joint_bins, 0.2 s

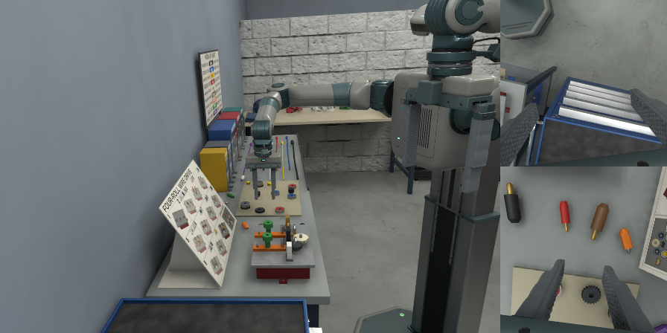R joints 90 46 -102 108 -94 78 -5, 576 -248 117, 0 0 -100, 92 -38 0, 53. L joints -16 128 22 96 126 -87 18, 510 491 449, 0 0 -100, 0 100 0, 128. Torso joints 819. Base. Camera 994 969 684, -27 -91 -33, -95 30 -5

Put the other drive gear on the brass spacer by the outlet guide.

127 142 121 124 126 120 110 106 128 128 128 128 128 128 128 255 128 128 128 128
